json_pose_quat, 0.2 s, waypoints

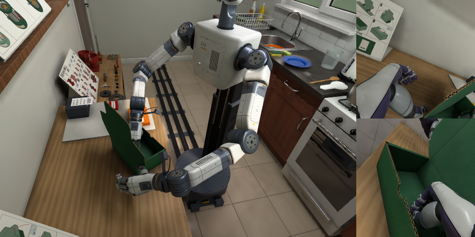R 554 -13 865, 7 7 -99, 69 72 10, 0, tips 11 43 120, 19 44 123, 3 48 123, -12 51 122, -28 53 109. L 690 161 969, -8 -88 -47, -99 10 -1, 64, tips 15 -7 124, 21 -86 125, 4 -86 125, -12 -87 122, -27 -90 109. Base. Camera 886 635 1654, -52 -57 -64, -77 64 5
{"right": {"position": [0.554, -0.013, 0.865], "rotation": [0.020, 0.370, 0.927, 0.047], "gripper": 0.000, "thumb": [0.011, 0.043, 0.120], "index": [0.019, 0.044, 0.123], "middle": [0.003, 0.048, 0.123], "ring": [-0.012, 0.051, 0.122], "little": [-0.028, 0.053, 0.109]}, "left": {"position": [0.690, 0.161, 0.969], "rotation": [0.381, 0.573, -0.636, 0.349], "gripper": 0.064, "thumb": [0.015, -0.007, 0.124], "index": [0.021, -0.086, 0.125], "middle": [0.004, -0.086, 0.125], "ring": [-0.012, -0.087, 0.122], "little": [-0.027, -0.090, 0.109]}, "base": [0.000, 0.000, 0.000]}

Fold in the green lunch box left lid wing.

{"right": {"position": [0.553, -0.016, 0.855], "rotation": [0.017, 0.372, 0.927, 0.041], "thumb": [0.018, 0.065, 0.109], "index": [0.020, 0.033, 0.117], "middle": [0.005, 0.042, 0.121], "little": [-0.027, 0.053, 0.109]}, "left": {"position": [0.674, 0.162, 0.967], "rotation": [0.378, 0.578, -0.631, 0.353], "gripper": 0.065, "middle": [0.004, -0.087, 0.125], "ring": [-0.012, -0.088, 0.122]}}
